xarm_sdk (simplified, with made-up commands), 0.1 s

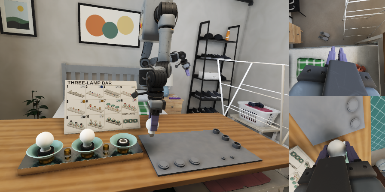R -55 -634 142, 1 -1 -100, 1 -100 1, 55. L 438 301 271, 48 13 -87, -4 -99 -17, 14. Base. Camera -182 -1288 446, 12 96 -26, 99 -10 8
right.set_servo_cartesian([-55.0, -634.0, 141.6, 179.4, -0.3, 0.5])
right.set_gripper_position(497)
left.set_servo_cartesian([437.7, 300.9, 270.9, -169.2, -27.6, -7.6])
left.set_gripper_position(127)
base.move(0.0, 0.0, 0.0)

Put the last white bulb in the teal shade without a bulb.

right.set_servo_cartesian([-115.2, -637.6, 145.5, 179.7, 0.3, 17.0])
right.set_gripper_position(479)
left.set_servo_cartesian([437.6, 301.2, 270.9, -169.1, -27.5, -7.6])
base.move(-0.2, 0.0, 0.0)
